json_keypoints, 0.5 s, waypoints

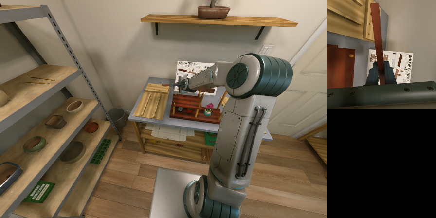R 705 154 258, 81 28 -52, 49 16 85, 12. Base. Camera 3 162 721, 68 10 -73, 15 -99 0
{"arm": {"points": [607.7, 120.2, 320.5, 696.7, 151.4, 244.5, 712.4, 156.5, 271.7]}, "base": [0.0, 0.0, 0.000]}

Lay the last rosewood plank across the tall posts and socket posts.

{"arm": {"points": [518.1, -39.7, 340.3, 633.5, -25.9, 308.9, 636.9, -24.0, 328.5]}}
